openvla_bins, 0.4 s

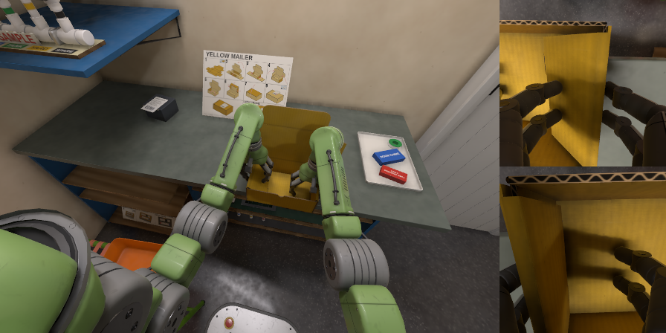R 208 92 764, -2 64 77, -97 -18 13, 67, tips 18 -41 146, 18 42 146, -18 43 146, -18 -41 147. L 24 32 760, 10 66 74, -97 -10 22, 42, tips 19 28 147, 18 -30 146, -18 -32 147, -18 28 146. Base. Head 14 50. Camera 1462, 0 -64 -77

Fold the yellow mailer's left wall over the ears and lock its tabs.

133 123 120 128 128 128 106 128 134 128 128 124 128 128 123 128 128 134 128 125 134 137 133 113 140 48 128 125 126 128 139 126 128 137 126 128 121 126 128 128 128 128 128
